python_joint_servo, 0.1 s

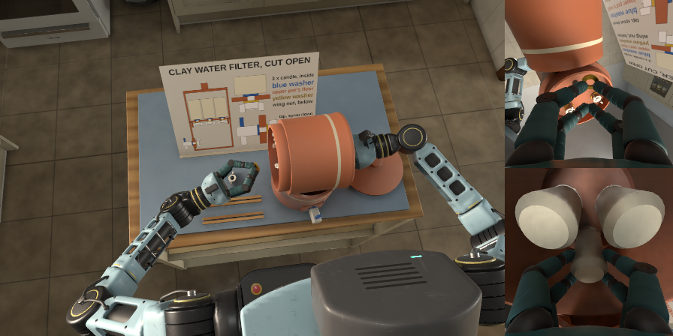R joints 14 45 -28 103 119 -64 16, 415 -77 1030, -3 97 -24, 99 0 -10, 35, tips 18 -25 130, 19 26 131, -19 24 130, -19 -23 130. L joints 8 57 -47 101 0 46 -54, 417 102 1018, 35 -92 18, 92 37 11, 6, tips 19 13 130, 19 -9 131, -19 -6 130, -19 5 130. Torso joints 794. Base. Camera 110 136 1941, 32 -4 -95, -13 -99 0
right.servo_j([0.238, 0.781, -0.485, 1.799, 2.071, -1.123, 0.279])
right.gripper.move(0.035)
right.move_thumb(0.018, -0.025, 0.130)
right.move_index(0.019, 0.026, 0.131)
right.move_middle(-0.019, 0.024, 0.130)
right.move_ring(-0.019, -0.023, 0.130)
left.servo_j([0.133, 0.990, -0.820, 1.768, 0.001, 0.805, -0.945])
left.gripper.move(0.006)
left.move_thumb(0.019, 0.013, 0.130)
left.move_index(0.019, -0.009, 0.131)
left.move_middle(-0.019, -0.006, 0.130)
left.move_ring(-0.019, 0.005, 0.130)
torso.move(0.794)
base.move(0.000, 0.000, 0.000)

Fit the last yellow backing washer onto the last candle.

right.servo_j([0.238, 0.780, -0.487, 1.802, 2.070, -1.121, 0.280])
right.gripper.move(0.020)
right.move_thumb(0.017, -0.003, 0.122)
right.move_index(0.022, -0.010, 0.113)
right.move_middle(-0.016, -0.010, 0.114)
right.move_ring(-0.016, 0.011, 0.113)
left.servo_j([0.367, 0.882, -0.942, 1.531, -0.100, 1.188, -0.683])
left.gripper.move(0.000)
left.move_thumb(0.019, 0.001, 0.126)
left.move_index(0.019, 0.009, 0.121)
left.move_middle(-0.019, 0.011, 0.121)
left.move_ring(-0.019, -0.011, 0.121)
